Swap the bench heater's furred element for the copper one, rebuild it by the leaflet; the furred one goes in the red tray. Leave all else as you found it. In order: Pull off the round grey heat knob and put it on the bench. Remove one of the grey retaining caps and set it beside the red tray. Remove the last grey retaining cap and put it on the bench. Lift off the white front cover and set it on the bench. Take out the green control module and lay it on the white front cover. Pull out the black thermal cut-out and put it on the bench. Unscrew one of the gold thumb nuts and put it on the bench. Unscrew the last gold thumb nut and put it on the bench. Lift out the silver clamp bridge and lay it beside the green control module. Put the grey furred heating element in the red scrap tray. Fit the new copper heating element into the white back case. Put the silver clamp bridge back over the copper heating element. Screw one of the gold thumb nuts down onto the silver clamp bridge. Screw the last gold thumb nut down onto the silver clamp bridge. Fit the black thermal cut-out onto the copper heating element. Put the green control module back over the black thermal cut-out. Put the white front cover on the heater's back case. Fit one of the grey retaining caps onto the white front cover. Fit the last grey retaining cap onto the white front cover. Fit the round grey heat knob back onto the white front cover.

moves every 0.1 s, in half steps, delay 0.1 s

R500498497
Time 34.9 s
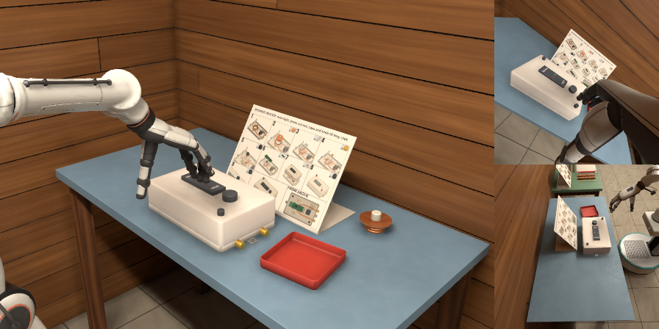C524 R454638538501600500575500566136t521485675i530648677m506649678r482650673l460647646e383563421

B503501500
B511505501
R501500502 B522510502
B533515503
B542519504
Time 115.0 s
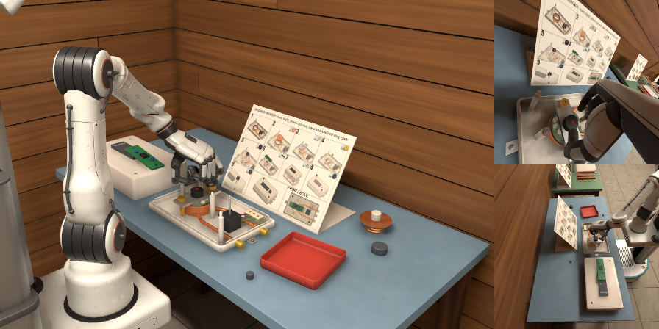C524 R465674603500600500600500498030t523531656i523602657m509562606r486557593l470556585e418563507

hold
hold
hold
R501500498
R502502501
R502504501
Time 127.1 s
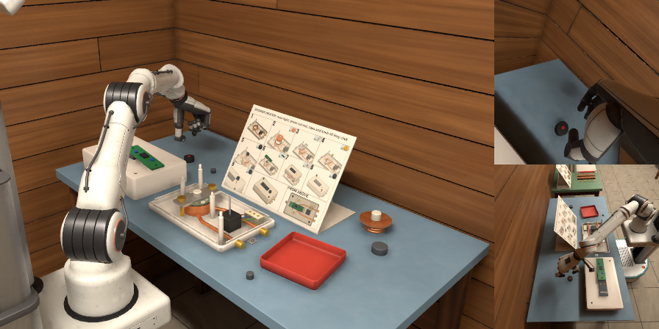C524 R449672700500600500552500585029t523531655i523602657m509562605r486557594l470556584e425597566

hold
Rt501498504i500503505m500500504
Rt501488514i501516516m499503525
Rt500470521i504533520m498525554
Rt502460515i507537513m499571564
Rt500468506i508527503m501575546
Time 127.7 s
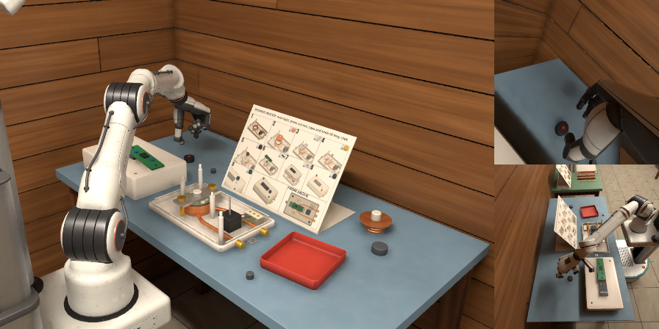C524 R449672700500600500552500585070t523510675i525629677m507573648r486557594l470556584e425597566

Rt498484499i507512499m502552516
Rt497494498i504504499m501527501
hold
hold
hold
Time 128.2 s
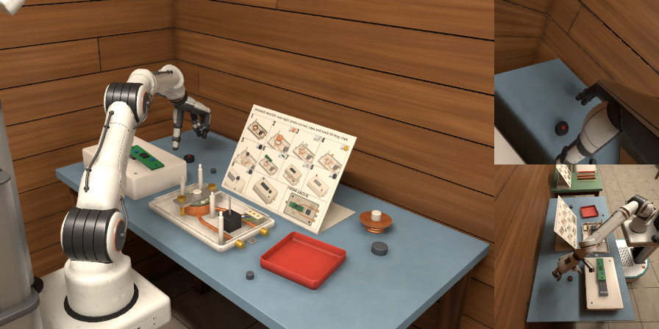C524 R449672700500600500552500585136t522485675i533646678m509648678r486557594l470556584e425597566

Rt500499500
R499490494500502500500t500511502i501497500m500496500
R501470486500506500500t500517502i501492500m500490500
R501454468501512498500t500516501i500491499m500488500
R502448438501520498500t500511500m500488500
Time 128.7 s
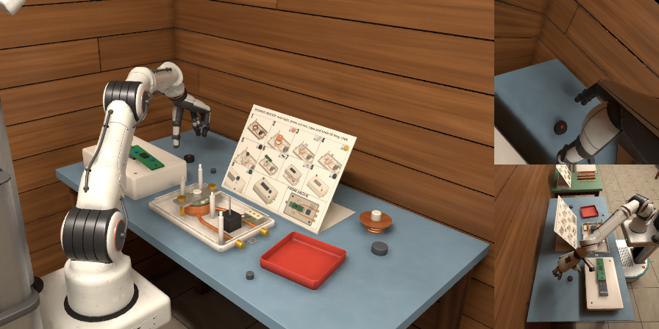C524 R450667697500600500556500583117t522500677i534636679m508640678r486557594l470556584e424593563

R501454416500534500500t500511500i500493499m500488500
R503468407497548500500t500514500i500489500m500488500
R505482401497558500500t500513500i500487500m500488500
R504486395496560499500t500510500i500488500m500488500
R504484385496560499500t500509500i500488500m500488500
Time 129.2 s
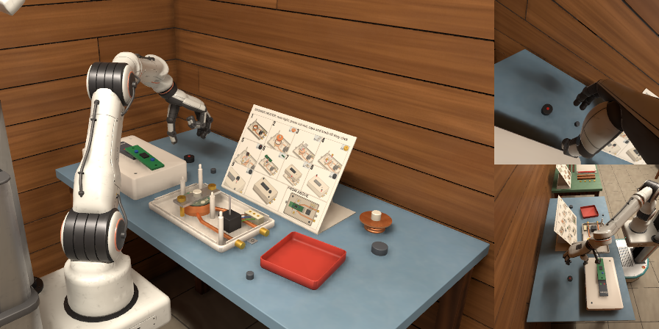C524 R450660672499600502587499549082t522518677i533621678m508621678r486557594l470556584e419579547

R503484384496558499500t500508500i500488500m500488500
R504486382494558498500t500508500i500488500m500488500
R505490384493560500500t500508500i500488500m500488500
R504494382494560501500t500509500i500488500m500488500
R505496384494560501500t500509500i500488500m500488500
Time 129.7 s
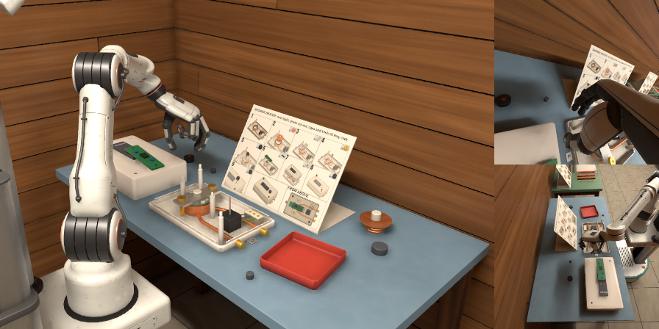C524 R452657640500600503600500496050t522530677i533601678m508602678r486557594l470556584e417571533

R504498382493560500500t500509500i500495500m500495500
R504498382493560500500t500503500i500496500m500496500
R505500384494560501500t500499500i501500500m500499500
R505500384496562502500t500505499i500496500m500495499r500500499
R505506391493560502500t500501500i500499500m501499500r500500501
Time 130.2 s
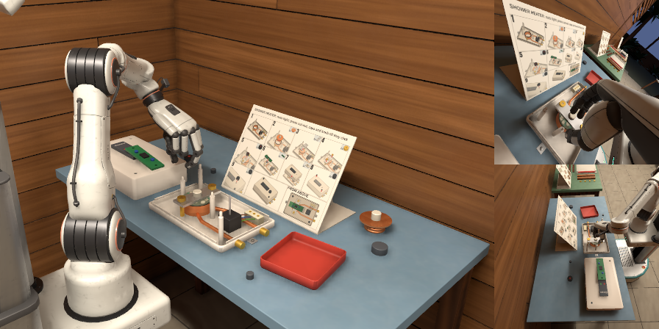C524 R453657609501600503581501442036t522537677i534594678m508594678r486557593l470556584e417566522

R502518404493550502500t500505499i499498499m500498499r500500499
R502534424494544501500t499500500i500501500m500501500r500500501
R502546461496538502500m500501500
R501548488496542502500
R501532498497554500500t500499500
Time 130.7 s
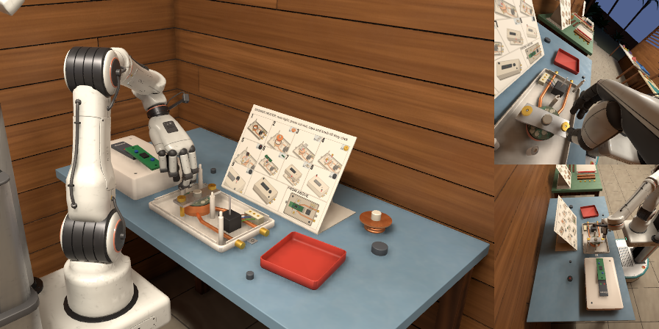C524 R453666593500600501550501413033t521540676i534594678m509593678r486557594l470556584e419567522

R501516498497564500500
R502508497499566502500
R502506497499568502500
R500504497500566503500
R500504497502566501500
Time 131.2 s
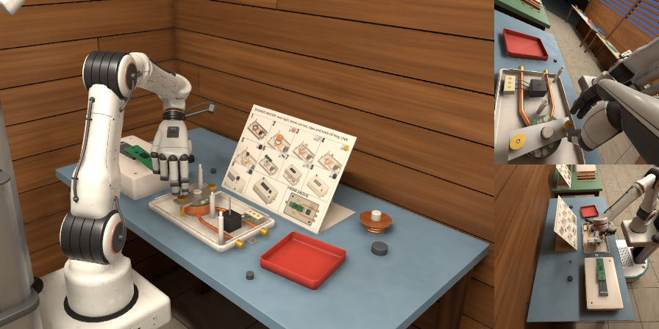C524 R453669593501600500489500401033t521539676i534594678m509594678r486557594l470556584e426571533

R501502498502566501500
R501500498502566501500
R502500497502558501500
R501502496502552501500
R500500497502544501500
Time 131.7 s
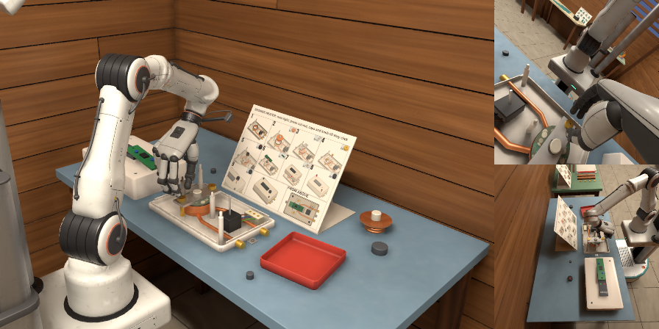C524 R454670593501600499435500424034t521539676i534594678m509594678r486557594l470556584e432572533

R500500497503536502500
R500498497503526502500
R501498496503518500500
hold
R500498497502502501500
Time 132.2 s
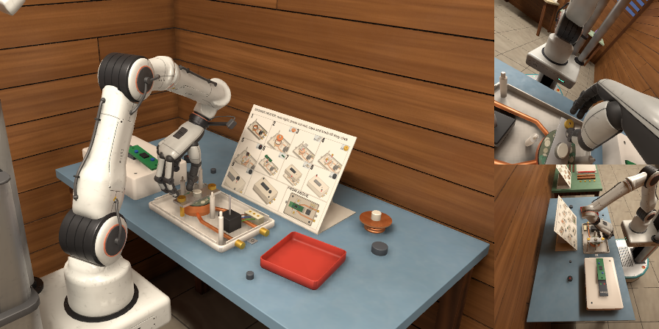C524 R454670593500600500420500440034t521539676i534594678m509594678r486557594l470556584e433571531

hold
hold
R500500497
R501502498
R504506498500498500500
R504508498
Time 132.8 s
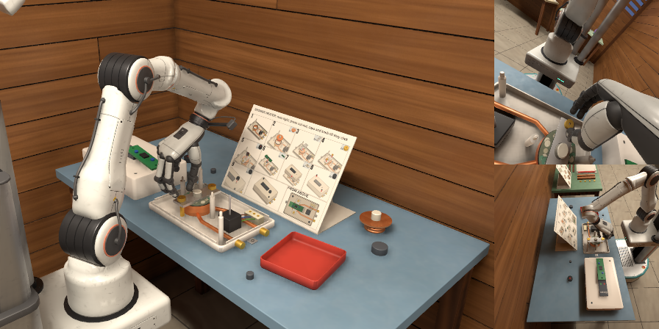C524 R454671594500600500420500440034t521539676i534594678m509594678r486557594l470556584e434572531

R501510498
R500510497
R500508497
R500508497
R500510497
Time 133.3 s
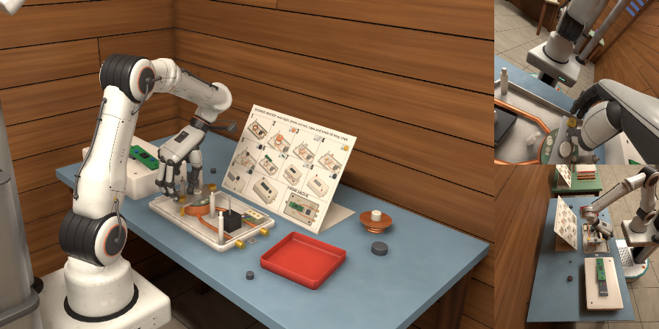C524 R454674594500600500420500440034t521539676i534594678m509594678r486557594l470556584e434572532

R500510497
R500508497
R500508497
R500510497
R500498497
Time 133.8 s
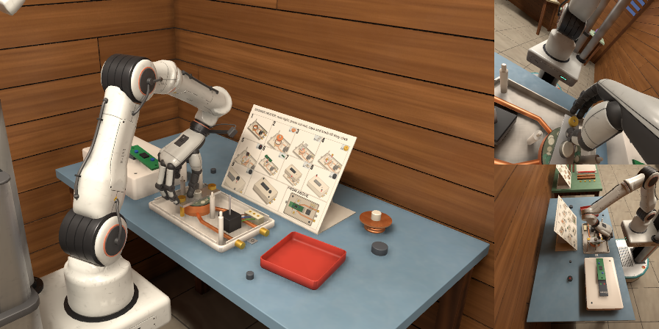C524 R454676594500600500420500440033t521539676i534594678m509594678r486557594l470556584e435572533

hold
hold
hold
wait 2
R501496498i500499500m500499500
Rt500504500i500495500m500495500
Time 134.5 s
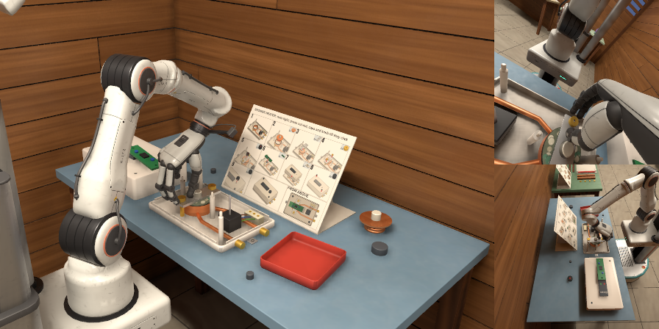C524 R454676594500600500420500440033t521539676i534594678m509594678r486557594l470556584e435573533

R500496497
Ri500495500m500495500
Rt500503500i500495500m500495500
Rt500503500i500495500m500495500
Rt500503500i500495500m500501500
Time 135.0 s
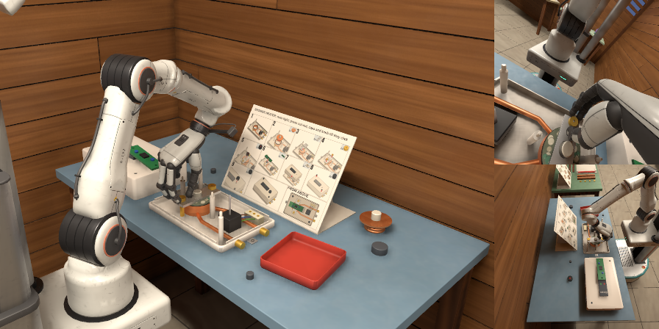C524 R454676594500600500420500440022t521544676i534587678m509587678r486557594l470556584e435572532

Rt500503501i500499500m500501500
Rt500504500
Rt500500499i499497500m500499500
R501500498500492500500t501506498i499493498m500495498r500500498l501500499
R501500498501456498500t501514496i498489497m499491497r500500496l501500496
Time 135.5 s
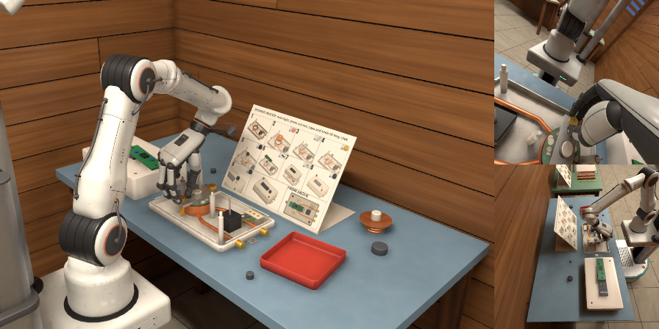C524 R454676593500600500422500438019t521546676i534585679m509587678r486557594l470556584e434573533

R501498498501414498500t502517495i498488496m499491496r500500496
R501498498500394500500t502519494i498488496m499490496r500500496l501501496
R501500498498392499500t502521493i498488495m500490495r500500496l501501496
R500498497500390497500i498487495m500489495r500500496
R500498497500390497500t503522493i498488496r500501496l500501497
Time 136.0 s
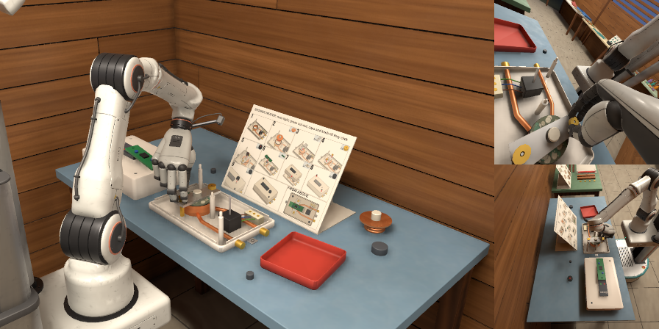C524 R454676594499600501504501400015t520548676i534582678m509586677r486557587l470557578e425571533

R500498497498392499500r500501496l500501497
R500498497498394496500i497490496m500490496r500501496l500501497
R499500494500394497500
R499500494500394497500t504523492r499501497l500501497
R499500494501392498500
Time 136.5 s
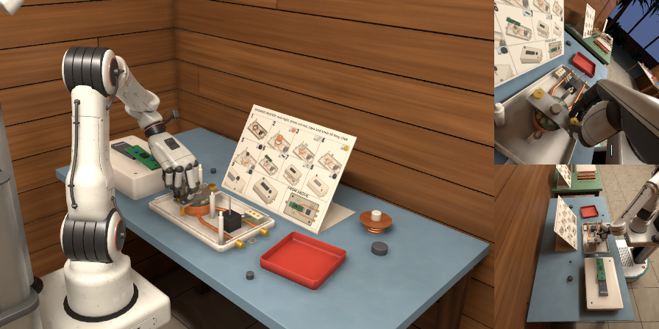C524 R453676594499600500588501453015t521547676i533582677m509585677r486558582l470558574e417564513

R499500494501396498500
R500500493501396498500r500502499
R502500494501402498500t502519494i499490497m499492497
R502500494503418500500t500508498i499496499m500497499r500501500
R502500494503432500500t499500500i499500500m500501500r500499500
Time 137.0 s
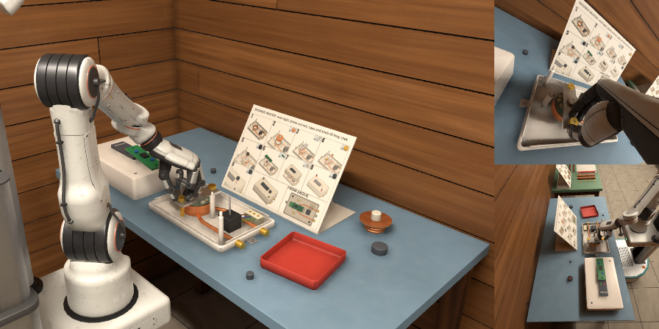C524 R453676593500600499590500544015t522548676i534583678m509585677r486560580l469559572e414563484

R501502496502442501500t499499500i499501500
R501502496503456502500t500498500i500501500m500502500r500499500
R504500495504498501500t500498500i500501500m500502500
R502498497503540500500t500496500i500504499m500504500r500500501l500500501
R501496498500560500500t500494500i500507499m500505500r500499506l500499504
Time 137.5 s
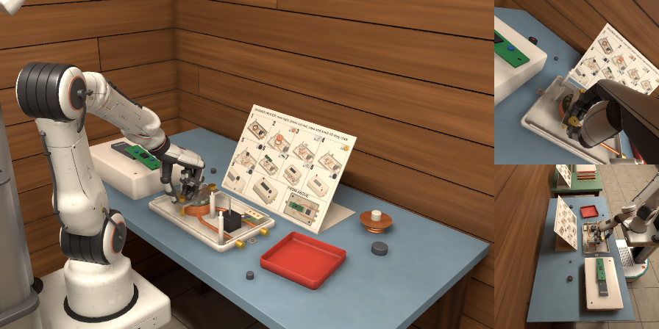C524 R453676593500600500581500559023t522544676i533587678m509589678r486558580l469559572e413564479

R502496501500570500500t500496500i500508499r500499505l500498504
R502496501500584500500i500504500r500499509l501497508
R502498501498596499500l500499505
R502498501497606500500r500500506l500500505
R502500501497606500500l501500502
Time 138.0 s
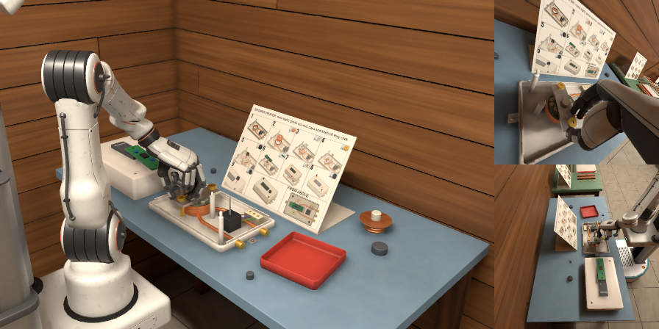C524 R453675593501600502598500481032t521540676i533594678m509593678r486557591l469556581e416563502

R503500500496608502500r500500503l501500502
R503502500498608503500l501500502
R502502501499612502500l500500502
R501502498499612502500l500499502
R501502498498610503500
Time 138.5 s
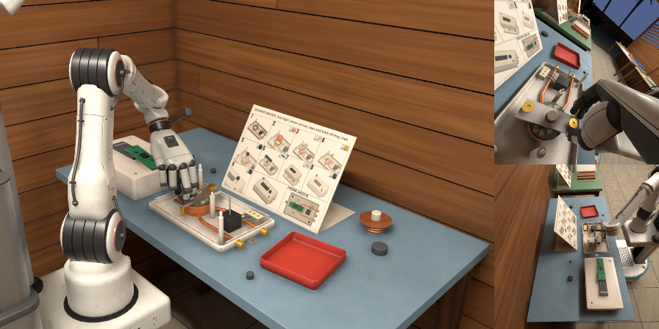C524 R454675593502600501534500406032t521540676i533593678m509593678r486557594l470556584e421569529

R501502498499608504500
R501504498500608503500
R501502498502610501500t500503500i500498500m500497500
R501502498503610502500t500504500i500497500m500496500
R501500498502596504500t500504500m500496500
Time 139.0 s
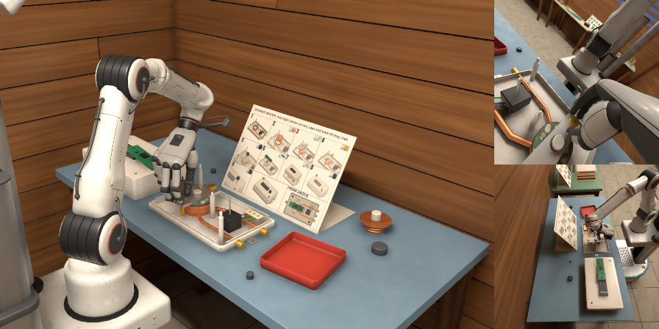C524 R454676593502600499437501423028t522542676i533592678m509590678r486557594l469555585e433573535

R501498498502554504500t500504500i500497500m500496500
R500496500503516502500i500497500m500496500
R498496499t500503500i500497500m499500500
R500498497503486502500t500503500i500497500m500501499
R501498498502446501500t500503500i500497500
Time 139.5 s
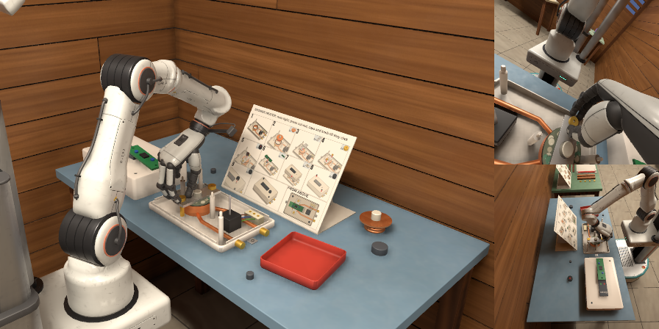C524 R454676593500600500422500437020t522547676i533587678m508589678r486557594l469555585e434572533

R498500499500408500500t499500500i500497500
R497500500500392500500t499499500i500499500
R497500498498390499500t500507498i500498499m500497499r499500499l501500499
R498498496500392497500t501516495i499495498m500493498r500500496l501501496
R497498498498392499500t502525492i498490497m499489496
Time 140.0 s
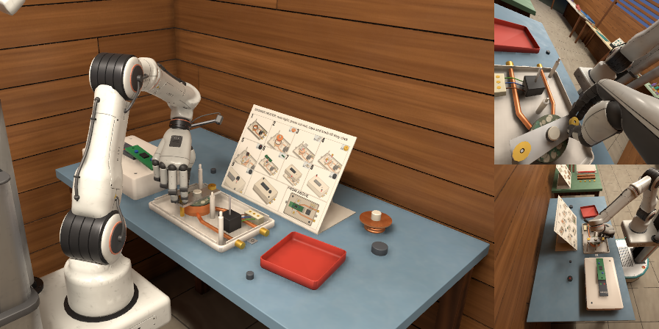C524 R454676594499600501507501400017t523548676i533584677m509587677r486557592l470556583e425571533

R498498496498392499500t501524492r500500496l501501496
R496498495500390497500r500500496l501501496
R496498492500390497500t500523492r500500496
R497498490500392497500r500501496l500501497
R499498492501394498500t498523492r500501496l500501497
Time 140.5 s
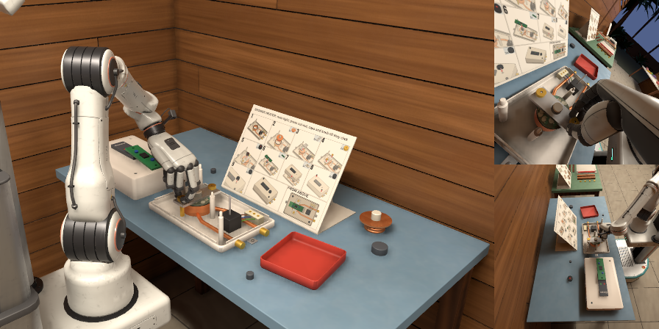C524 R453676594500600500590500456014t525549676i533583677m508585676r486557586l470557577e417564512

R500500490500394500500
R500500490501398498500m500493497r499501496l500501497
R500500490501402498500t498518494i499495498m500495498r499501498
R502500491503418500500t499506498i500498499m500498499r500500501l500500501
R503500492503434500500t500499500i499500500m500501500
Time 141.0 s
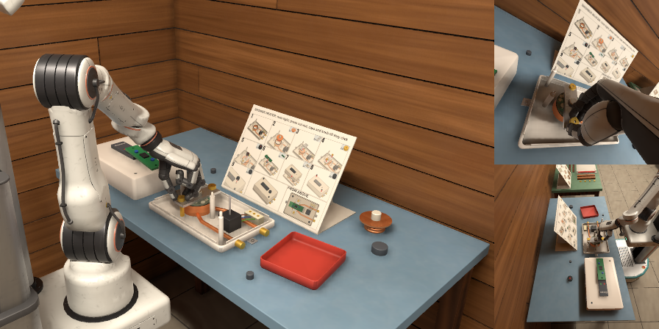C524 R453676594500600499589500546015t525549676i533584677m508586677r486558582l469559574e414563483

R503500492502444501500t499498500i500501500
R502500494502452501500t499498500i500501500m500502500
R504500495503474500500t499498500i500501500m500502500
Rt499494500i500505500m500506500r500500502l500499501
Rt497493500i500507500m500505501r500498504l500499502
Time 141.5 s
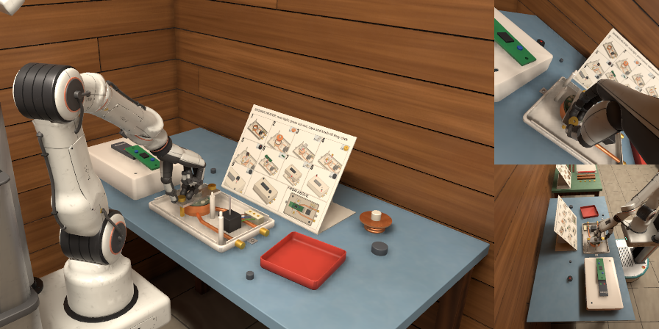C524 R453676593500600500568500573022t525545676i533587678m508590677r486558584l469558576e411565476

Rt497495500i500507500m500503501r500498504l500499502
R501498498502510501500i500503500r500498504l500499502
R501498498500532500500r500500503l500500502
R501498498500552500500t499500500m501500500r500500503l500500502
R502498501500558500500l500500502
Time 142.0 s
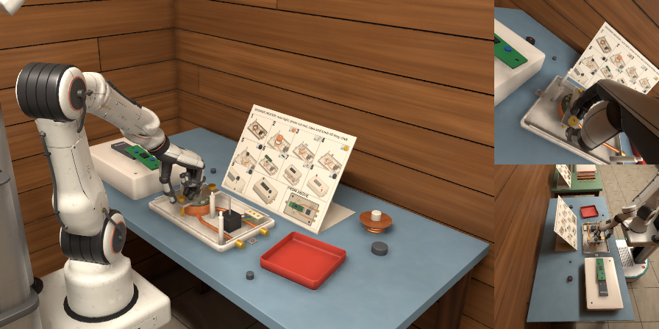C524 R453676593500600501583500556032t522540676i533593677m508593677r487556590l469557579e413564479

R502498501498568499500r499500502l500500502
R500498503498586499500r499501502l501500502
R500496503497600500500l501500502
R502498501497604500500r500501502l501500502
R502500501497606500500l500499502
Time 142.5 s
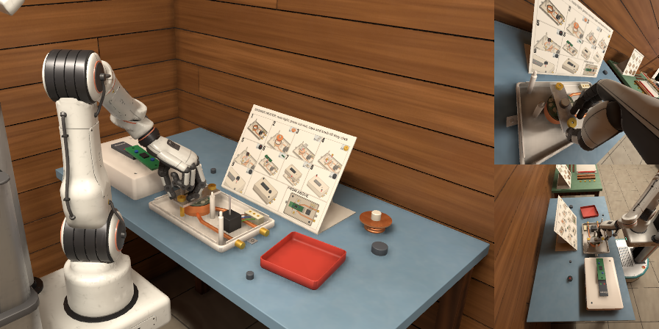C524 R454674593500600502597500477032t521540676i533593677m509593677r486556593l470557582e416563503

R502502501496610502500
R502502501496608502500
R500502500496606502500l501499501
R501502498498608503500
R503502500500608503500
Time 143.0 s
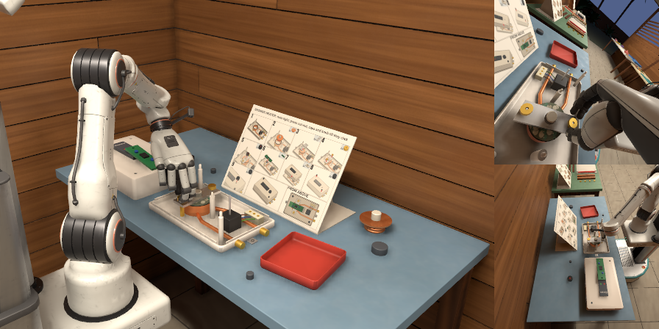C524 R454675593501600501529500404032t521540676i533593677m509593677r486557594l470555584e422569530

R503502500500606503500
R501502498500608503500
R501504498500610503500t500504500i500497500m500496500
R501502498502610501500
R501500498503588502500t500504500m500496500
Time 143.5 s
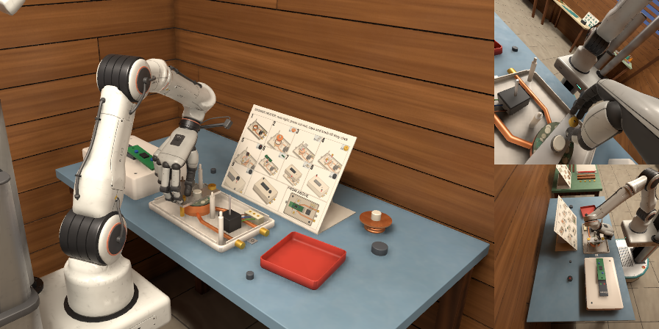C524 R454676594502600499433501425027t522542676i533591678m509590678r486557594l470555585e433573535

R500498497503546502500t500504500i500497500m500496500
R500496497503512502500m500501500
Rt500504500i500497500m500501500
R501500498502478501500t500504500i500497500
R500500497502434501500i500497500
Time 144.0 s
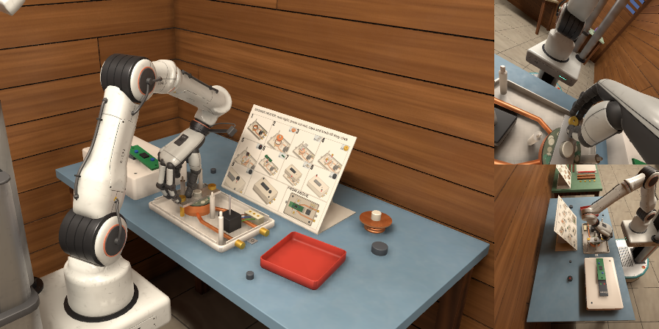C524 R454676593500600500423500436020t522547677i533588678m509590678r486557594l470555585e434573533

R498500499500402500500t500501500i500501500m500499500
R498498499498394499500t500507497i500499499m499495498r500501497l500501498
R497498498498390499500t501514495i499496498m499492497r500500496l501500496
R497498498498390499500t500516495i499494498r500500496l501501496
R497498498498392499500r500500496l501501496
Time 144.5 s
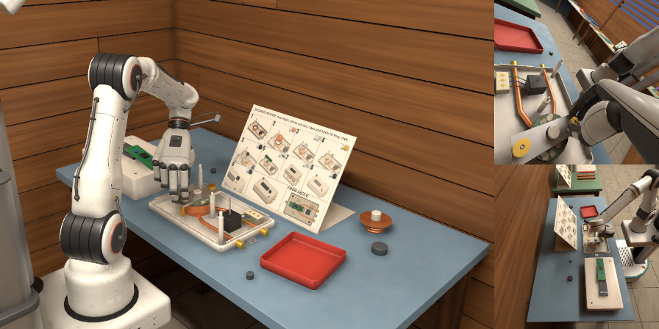C524 R454676594499600501511501401015t524549676i533584676m508587677r486557590l470556581e424571533

R496498495498392499500r500500496l501501496
R498498493500394497500r500501496
R498498493500390497500r500501496l500501497
R499498492500392497500t498516495r500501496l500501497
R499500492501390498500r500501496l500501497
